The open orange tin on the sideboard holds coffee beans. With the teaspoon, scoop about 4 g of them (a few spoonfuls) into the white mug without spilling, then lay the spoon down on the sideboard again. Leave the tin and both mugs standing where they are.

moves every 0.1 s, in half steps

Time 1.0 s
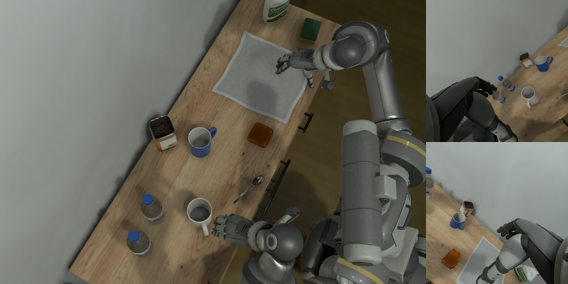C567 R557766410500600500412500548081t513490603i518589604m503590605r489590602l476588586e617774445 L515768305500600500588500452081t513510603i518411604m503410605r489410602l476412586e517776236

hold
hold
hold
hold
Rm500499500
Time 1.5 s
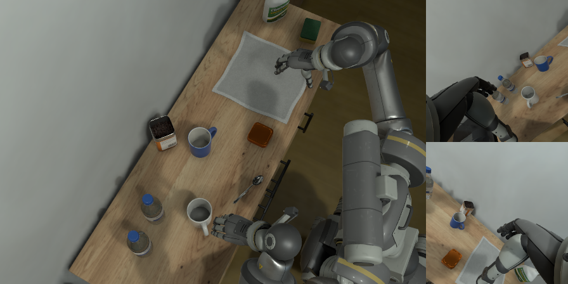C567 R556767410500600500412500548081t513490603i518589604m503590605r489590602l476588586e617774445 L515769305500600500588500452081t513510603i518411604m503410605r489410602l476412586e517776236

Ri498500500m500487500r500493501l500499501
Ri497500500m500460488r500468497l501483506
Ri496500500m501454471r501447475l505456499
Ri497500500m502465461r502455458l506448476
Rm502485470r501478462l504465460
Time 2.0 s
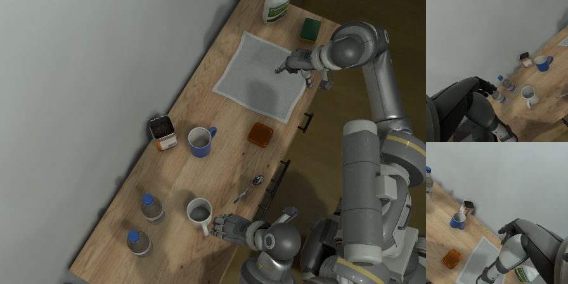C567 R556767410500600500412500548062t513490603i513589604m505539572r491534571l482536575e617774445 L515769306500600500588500452081t513510603i518411604m503410605r489410602l476412586e517776236

Rl501489468
Rm500499495l500501485
Rm500500498r501500498l500501496
R497506493497502499500t500503501i500497501r500500496l501500498
R492516482493508499500t500507501i500494501r500500496e504494500
